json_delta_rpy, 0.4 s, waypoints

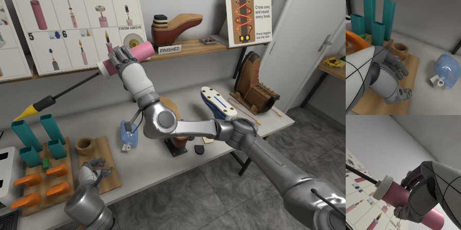R 701 23 454, 100 5 -3, 1 28 96, 40, tips 14 20 134, 25 75 135, 7 76 135, -11 77 131. L 624 143 63, 42 -62 -66, -82 -57 0, 30, tips 15 -28 134, 25 -74 135, 7 -74 135, -11 -44 72. Base. Camera 176 118 713, 64 -37 -67, -44 -89 7

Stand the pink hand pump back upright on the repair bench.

{"right": {"position": {"x": -21.8, "y": -4.4, "z": -43.1}, "rotation": {"roll": 29.9, "pitch": 2.0, "yaw": 8.4}, "grip": 0.24, "thumb": {"thumb_x": -3.0, "thumb_y": 33.3, "thumb_z": -10.0}, "index": {"index_x": -1.9, "index_y": -17.6, "index_z": -5.0}, "middle": {"middle_x": -0.4, "middle_y": -8.9, "middle_z": -2.9}, "ring": {"ring_x": 0.0, "ring_y": -4.2, "ring_z": -0.9}}, "left": {"position": {"x": -0.1, "y": 0.2, "z": -0.1}, "thumb": {"thumb_x": -0.3, "thumb_y": 0.1, "thumb_z": 0.0}, "middle": {"middle_x": 0.0, "middle_y": -0.1, "middle_z": 0.0}, "ring": {"ring_x": 0.0, "ring_y": -0.2, "ring_z": -0.2}}, "base": {"forward": -0.1, "left": 0.1, "turn_left": 0.0}}
